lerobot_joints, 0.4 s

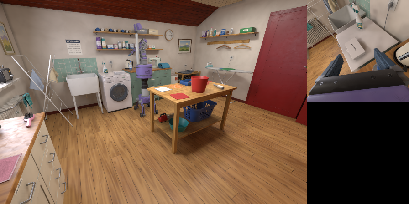R joints -7 6 19 26 21 16 88, 515 170 441, 17 76 -63, 95 -29 -9, 94. Torso joints 182. Base. Camera -2539 1002 553, 84 -40 -38, -43 -90 -1
{"j1.pos": -6.9, "j2.pos": 6.0, "j3.pos": 18.6, "j4.pos": 26.3, "j5.pos": 21.0, "j6.pos": 16.4, "j7.pos": 88.3, "grip.pos": 100, "t1.pos": 182.1, "forward.pos": 0.0, "left.pos": 0.0, "turn_left.pos": 0.0}

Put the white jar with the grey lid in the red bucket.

{"j1.pos": -1.3, "j2.pos": 7.6, "j3.pos": 18.2, "j4.pos": 25.8, "j5.pos": 21.8, "j6.pos": 13.7, "j7.pos": 91.1, "grip.pos": 100, "t1.pos": 182.1, "forward.pos": 0.0, "left.pos": 0.0, "turn_left.pos": 0.0}
